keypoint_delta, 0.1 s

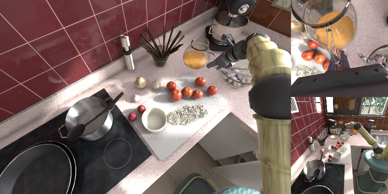R 313 528 507, -35 85 39, 75 0 66, 11. Camera 1602, -5 85 52, 100 6 0

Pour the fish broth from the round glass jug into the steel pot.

R466492461500497507484497494
